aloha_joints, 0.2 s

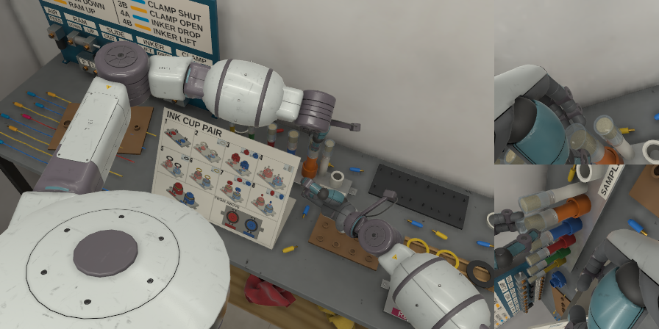R joints 91 58 -87 118 -56 16 -84, 631 4 190, -2 97 26, 45 24 -86, 11, tips 24 36 133, 26 80 136, 9 55 93. L joints 119 30 -97 101 56 -87 98, 790 41 179, 0 -2 -100, -92 -40 0, 29, tips 21 -33 153, 34 -82 154, 9 -82 154. Torso joints 465. Base. Camera 40 -209 1059, 51 33 -80, 55 -84 1
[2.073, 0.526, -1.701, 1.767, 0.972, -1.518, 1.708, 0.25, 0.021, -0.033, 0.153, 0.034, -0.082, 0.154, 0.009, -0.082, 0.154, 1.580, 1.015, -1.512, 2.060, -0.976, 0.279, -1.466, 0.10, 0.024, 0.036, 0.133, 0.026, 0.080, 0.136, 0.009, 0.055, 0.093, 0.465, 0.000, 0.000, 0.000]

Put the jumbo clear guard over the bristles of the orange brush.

[2.047, 0.524, -1.710, 1.764, 0.945, -1.505, 1.719, 0.12, 0.022, -0.047, 0.149, 0.033, -0.075, 0.152, 0.009, -0.075, 0.151, 1.580, 1.015, -1.511, 2.059, -0.975, 0.280, -1.466, 0.10, 0.024, 0.036, 0.133, 0.026, 0.080, 0.135, 0.009, 0.055, 0.093, 0.465, 0.000, 0.000, 0.000]
